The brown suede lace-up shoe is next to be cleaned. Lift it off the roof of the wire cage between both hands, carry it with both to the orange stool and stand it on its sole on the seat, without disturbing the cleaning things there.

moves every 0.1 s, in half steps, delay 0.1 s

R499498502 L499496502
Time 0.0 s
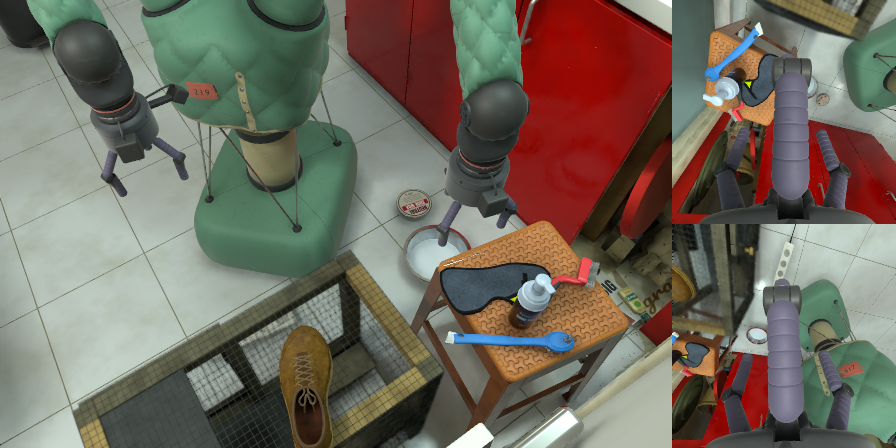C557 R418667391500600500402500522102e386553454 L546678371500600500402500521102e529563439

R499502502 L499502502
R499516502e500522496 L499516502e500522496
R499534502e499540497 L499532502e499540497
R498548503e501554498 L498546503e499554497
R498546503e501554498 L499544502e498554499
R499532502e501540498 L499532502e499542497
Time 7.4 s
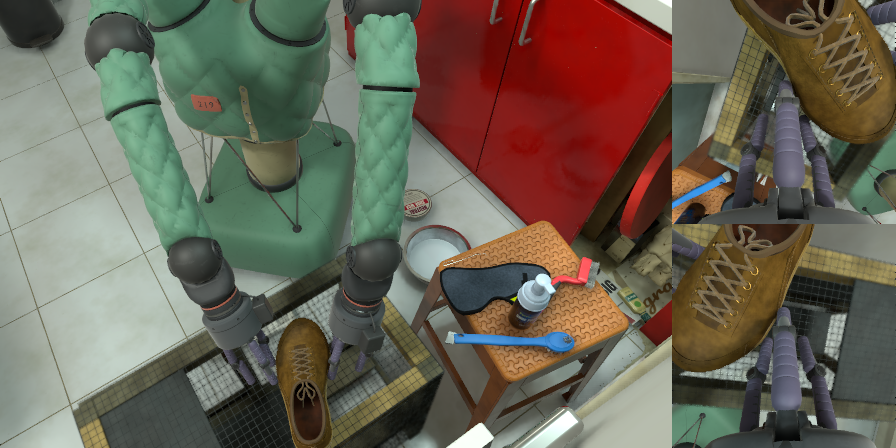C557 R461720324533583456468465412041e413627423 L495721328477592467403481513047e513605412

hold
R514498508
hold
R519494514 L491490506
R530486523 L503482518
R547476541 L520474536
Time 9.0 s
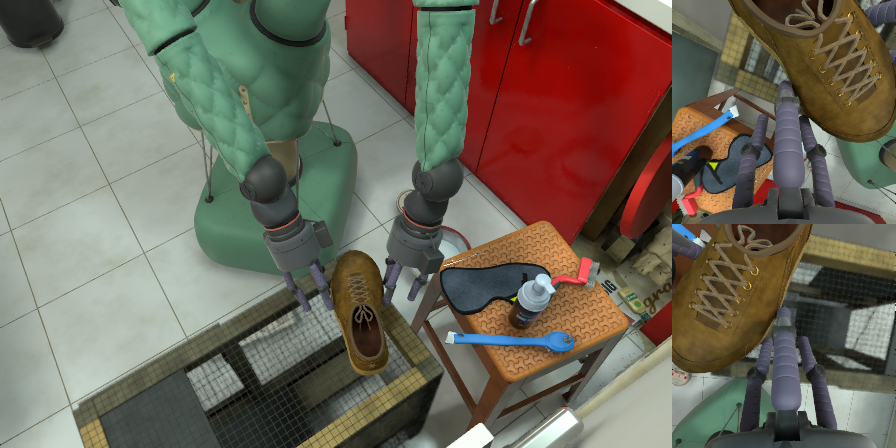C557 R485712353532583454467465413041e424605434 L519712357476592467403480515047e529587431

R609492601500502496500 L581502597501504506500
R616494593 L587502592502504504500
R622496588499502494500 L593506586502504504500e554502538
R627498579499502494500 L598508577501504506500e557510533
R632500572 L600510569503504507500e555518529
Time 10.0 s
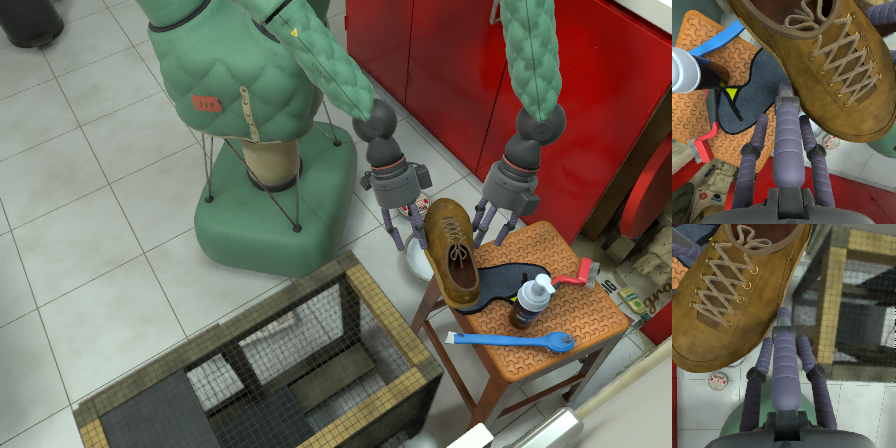C557 R529714385529583453462465414041e454612455 L563715386474591469404480520047e549588448

R597554537 L564568537
R574560529 L540572530
R554560519 L520572522
R537552513 L503566514
R526542507 L492556509
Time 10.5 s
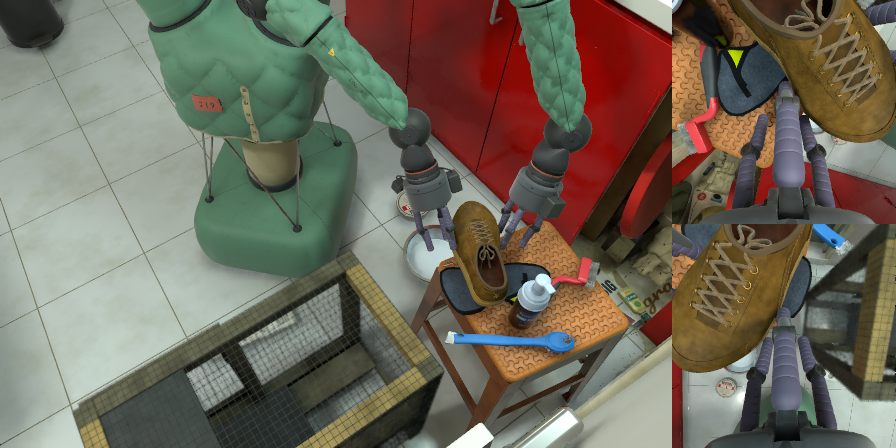C557 R546727392529584453462465414041e465629460 L579728393474591469404480520047e557602450

R520528505 L487542506
hold
hold
hold
hold
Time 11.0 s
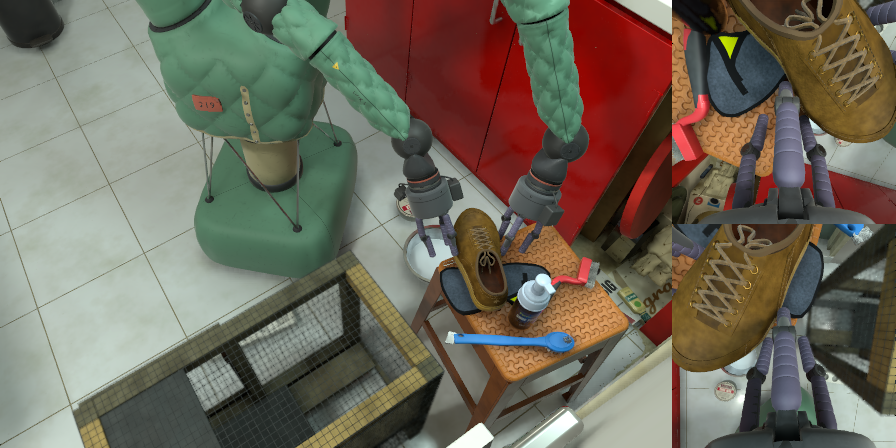C557 R547734392530583454462465414041e466637461 L581736394474591469404480520047e559608449

hold
R513492501 L478506501
R513496501499500494500 L480510502
R513500501 L480514502
R514502500 L480514502501502506500
R514502500 L480514502
R514500500 L478514501
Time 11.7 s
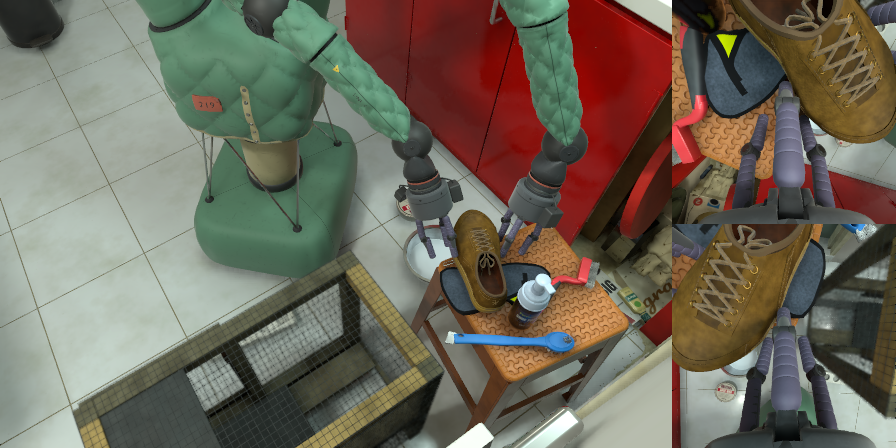C557 R548736392529584454462466414041e467639461 L581737394474592469404480520047e559610449

R513502501 L477516502
R513502501 L477516502
R512504503 L477518502
R499496502500500500500 L499496502500500500500
hold
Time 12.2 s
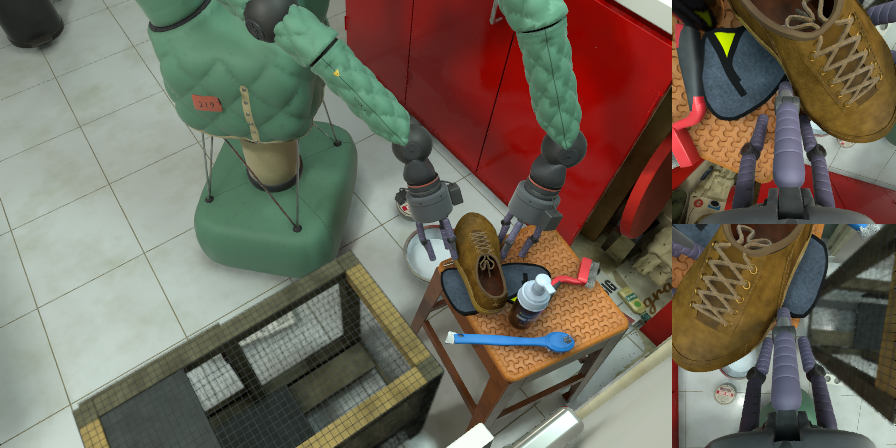C557 R548738392530583453461465415041e467642461 L582739393475591469404481521047e560612448

R498492503
hold
hold
hold
R490494501 L505486503
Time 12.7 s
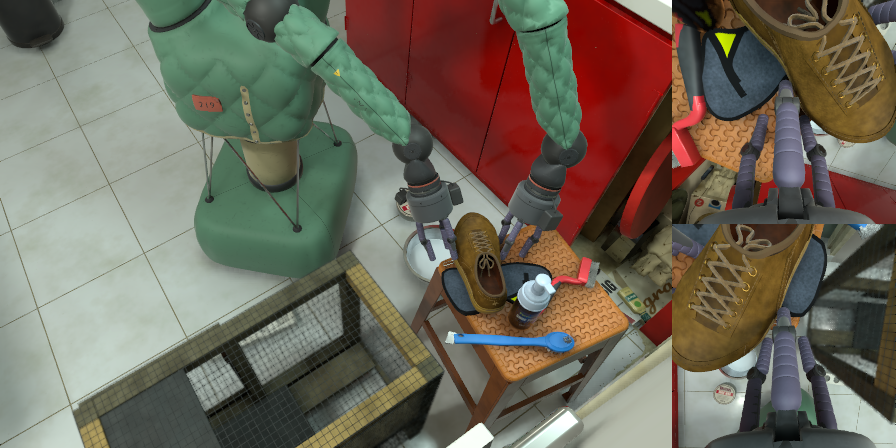C557 R548738392529583453462465414041e467641461 L582739393475592469404481521048e560612448

R482492503 L514476504
R472484504 L521458508
R466474505 L524440510
R466460505 L522422514
R469446504 L521408515
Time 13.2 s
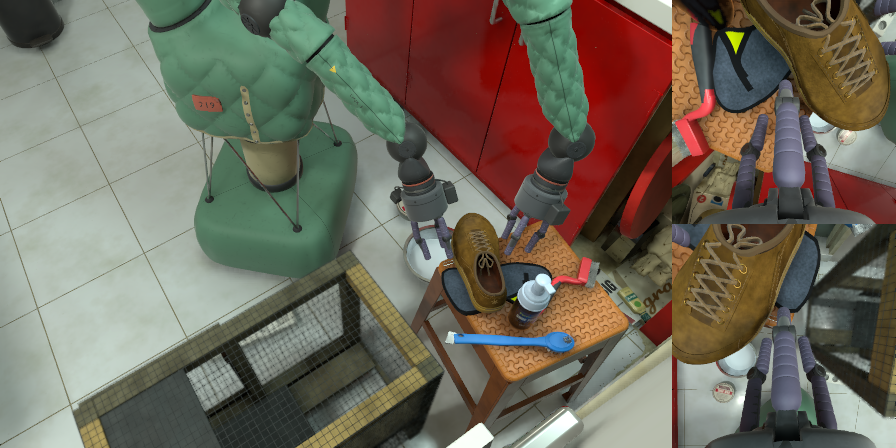C557 R545736392530583453462465414041e465637461 L584734394475592469404481521048e560608450

R474436505 L523396516
R477430502 L521390515
R483426501 L520388517
R487426499 L518388516
R489428498 L517394518500500500500
